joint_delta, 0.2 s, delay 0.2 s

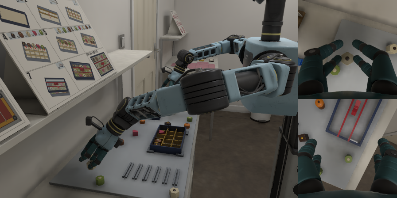R joints 106 86 -116 122 -101 56 -76, 462 -314 945, 38 18 -91, 42 -91 0, 112, tips 19 -66 131, 19 66 131, -19 66 131, -19 -66 131. L joints 94 53 -117 96 -135 52 -6, 618 318 903, 62 19 -76, 30 -96 1, 16, tips 19 17 131, 19 -15 130, -19 -20 132, -19 20 131. Torso joints 710. Base. Camera 250 999 1364, 22 -92 -32, -97 -23 1

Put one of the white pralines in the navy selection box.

R500500500500500500500500t500500500i500500500m500500500r500500500 L486415533625467689676504t500501500i500497501m500504500r500496500 B500500500
